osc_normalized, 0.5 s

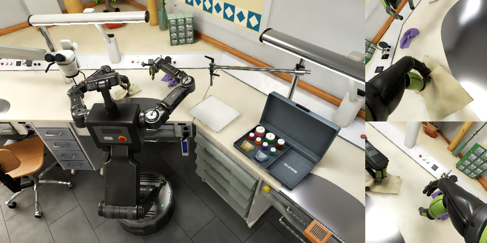R 590 -104 157, 2 22 -97, 95 30 9, 41, tips 15 19 124, 24 75 125, 7 75 125, -10 40 66, -22 39 60. L 580 129 42, 0 -1 -100, -31 95 -1, 0, tips 19 -46 121, 26 -57 125, 9 -54 124, -10 -43 56, -22 -42 51. Base. Camera -938 -536 1235, 69 10 -71, 8 -99 -6

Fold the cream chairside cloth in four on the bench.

[0.000, 0.000, 0.000, 0.000, 0.000, 0.000, 0.15, 0.000, 0.000, 0.000, 0.000, 0.000, 0.000, 0.000, 0.000, 0.000, 0.000, 0.000, 0.000, 0.000, 0.000, 0.000, -0.003, -0.001, 0.197, 0.000, 0.000, 0.000, 1.00, 0.004, -0.008, -0.006, 0.000, 0.000, 0.000, -0.002, 0.007, -0.002, 0.000, 0.000, 0.000, 0.000, 0.000, 0.000, 0.000, 0.000, 0.000]
